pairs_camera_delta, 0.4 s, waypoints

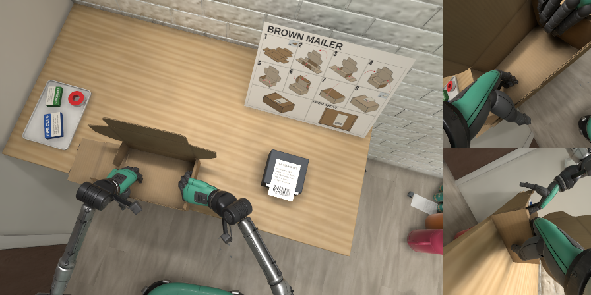R -87 115 994, -12 -33 94, -99 -2 -14, 3, tips 16 40 123, 20 60 124, 4 58 124, -12 57 121, -27 59 109. L -284 141 989, -11 51 85, -34 79 -51, 85, tips 15 5 124, 22 -94 126, 4 -96 125, -12 -98 121, -28 -98 106. Base. Camera 1874, 0 -25 -97

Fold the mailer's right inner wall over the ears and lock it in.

R: position x=+2 y=+4 z=+13 rotation rx=+6.1 ry=-2.7 rz=-2.3 grip=-3 thumb thumb_x=+5 thumb_y=+39 thumb_z=-24 index index_x=+0 index_y=-18 index_z=-7 middle middle_x=+0 middle_y=-10 middle_z=-5 ring ring_x=+0 ring_y=-4 ring_z=-2 little little_x=+1 little_y=+0 little_z=-1 | L: position x=-1 y=+1 z=+7 rotation rx=-1.2 ry=-0.6 rz=+0.0 grip=+6 thumb thumb_x=+0 thumb_y=+0 thumb_z=+0 index index_x=-1 index_y=-7 index_z=-1 middle middle_x=-1 middle_y=-6 middle_z=+0 ring ring_x=+0 ring_y=+0 ring_z=+0 little little_x=+0 little_y=+0 little_z=+0 | base forward=+0 left=+0 turn_left=+0.0
